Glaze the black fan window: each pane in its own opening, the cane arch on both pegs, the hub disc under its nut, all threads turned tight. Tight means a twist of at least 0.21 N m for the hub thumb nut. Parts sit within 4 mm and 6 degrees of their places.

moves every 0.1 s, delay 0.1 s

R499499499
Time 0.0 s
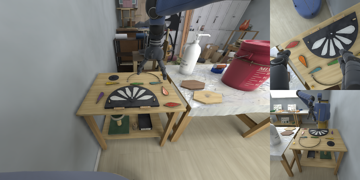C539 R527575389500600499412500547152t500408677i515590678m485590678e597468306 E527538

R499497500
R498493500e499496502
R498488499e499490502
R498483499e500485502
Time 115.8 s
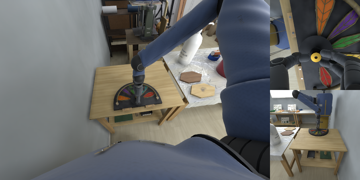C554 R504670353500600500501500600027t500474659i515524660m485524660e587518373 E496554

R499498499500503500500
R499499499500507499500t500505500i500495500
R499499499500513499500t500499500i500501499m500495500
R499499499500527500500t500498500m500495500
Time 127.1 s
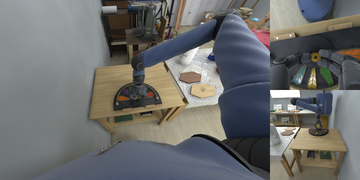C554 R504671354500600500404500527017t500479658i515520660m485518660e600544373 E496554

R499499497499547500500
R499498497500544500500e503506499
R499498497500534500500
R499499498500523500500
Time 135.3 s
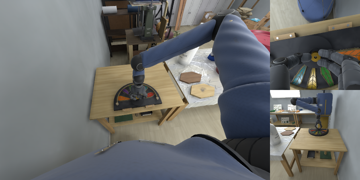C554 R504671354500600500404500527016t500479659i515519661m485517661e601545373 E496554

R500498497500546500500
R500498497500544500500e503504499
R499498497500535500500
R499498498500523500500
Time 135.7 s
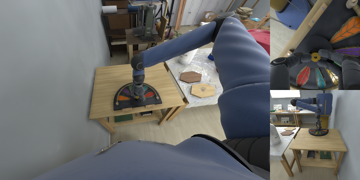C554 R504672353500600500442500581016t500479659i515519661m485517661e601547373 E496554

R500498498500511500500
hold
hold
R499499499500500500500
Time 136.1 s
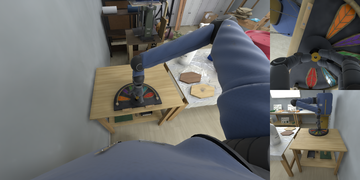C554 R504672353500600501455500589016t500479659i515518661m485517660e601548373 E496554

hold
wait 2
R499498498500499500500t500505497i500493496m500494497
R500498498499497500500t500502499i500497499m500498499
R500498498499492500500t500499500i500501500m500501500
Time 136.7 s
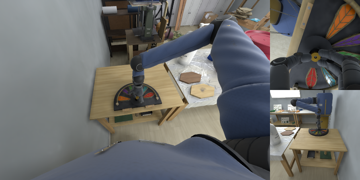C554 R504672353500600500453500588017t500479659i515519661m485517660e601548373 E496554

R500498498500486500500t500498500i500502500m500502500
R500498498500473500500t500497500i500503500m500504500
R499498499500460500500t500495500i500503499m500505500e503496499
R499499499500454500500t500497500i500503499m500506500e499492500
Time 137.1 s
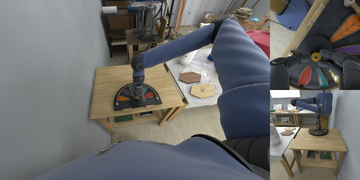C554 R504671353500600500423500563024t500476659i515523661m485521661e601546373 E496554

R499499499500453500500t500499500m500505499
R499498501501453500500
R500500500501453500500m500500499e501494499
R500498500500453500500m500499500
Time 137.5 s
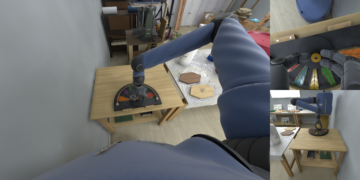C554 R504673354500600500400500496028t500474659i515525660m485526660e600544373 E496554

R499498500500454499500
R499498500500454500500i500499500e499495499
R499499500500454500500
R499499499500453500500e499492500
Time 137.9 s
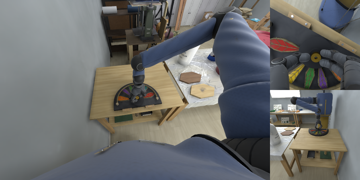C554 R504671354500600500427500432027t500474659i515524660m485525660e599540373 E496554

R498499499501453500500
R498499500501454500500
R499499499500454500500e499494499
R499498499500453500500
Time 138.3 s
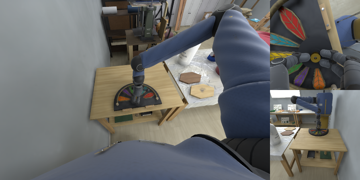C554 R504673354500600500489500401027t500474659i515524660m485524660e597538374 E496554

R498498499501453500500
R498499499501454500500e498494500
R499499499500454499500
R499499499500453499500
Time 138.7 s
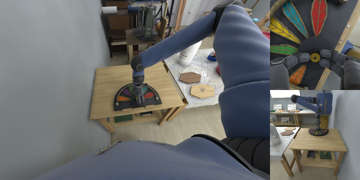C554 R504673354500600500557500418027t500474659i515524660m485524660e595534374 E496554

R498499499500453500500e497493499
R499498498500454500500
R499498498500454500500
R499498498500453500500e499493500
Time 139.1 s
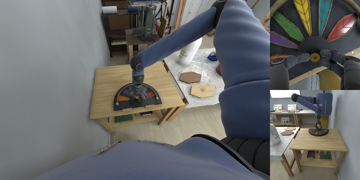C554 R503671354500600500597500475027t500474659i515524660m485524660e593530374 E496554

R499499498500453500500
R499499499500454500500e498492499
R500500498500454500500
R500498498500453500500
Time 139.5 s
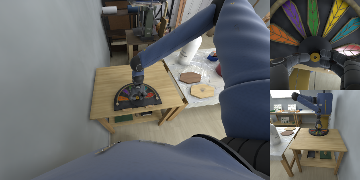C554 R503672353500600500589500545027t500474659i515524660m485524660e591527374 E496554

R500498498500453500500e498492499
R500499499500454500500
R499499499500454500500e497492499
R499499499500457500500
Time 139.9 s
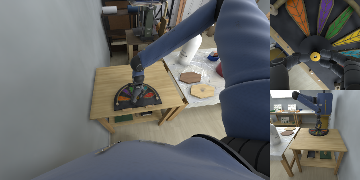C554 R504672353500600500538500592027t500474659i515524660m485524660e588523374 E496554

R500499499501466500500
R500499499500476500500
R500498499500488500500
R499498499
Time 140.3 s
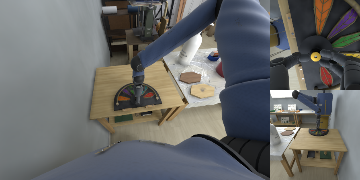C554 R504672353500600500501500600027t500474659i515524660m485524660e588521374 E496554

hold
hold
R499499499500501500500t500505500i500495500m500495500
R499499499500503500500
R499499499500507500500i500495500m500495500
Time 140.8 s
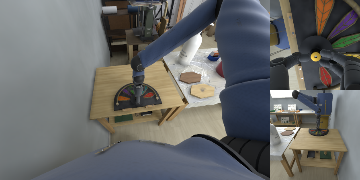C554 R504672353500600500502500600023t500477659i515522660m485522660e588521374 E496554

R499499499500514500500t500498500i500500499m500495501e503502500
R499499499500528500500i500500499m500495500
R499499499500540500500m500495500
R499499499500545500500t500501499i500499499m500499499e507509500
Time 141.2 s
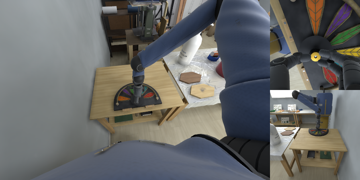C554 R504672353500600500534500594021t500476659i515521660m485518661e589524374 E496554

R499499499500547500500t500505498i500496499m500497498
R498499499500547500500t500508497i500494498m500495497
R498499500500547500500t500509496i500493497m500493496e506509500
R499499500500547500500t500509496i500493497m500492496
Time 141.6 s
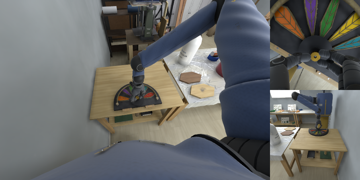C554 R503672353500600500587500549018t500477658i515520660m485517660e591527374 E496554

R499499500500546500500
R499499501500546500500e506508500
R499499501500547500500
R499499501500547500500
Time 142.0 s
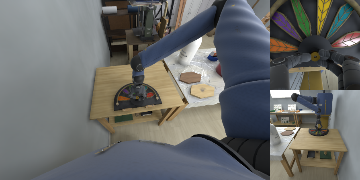C554 R503672353500600500598500480018t500478658i515519660m485517660e593531374 E496554

R500499501500547500500e508508499
R501499501500547500500
R501499501500547500500
R501499501500546500500e508507499
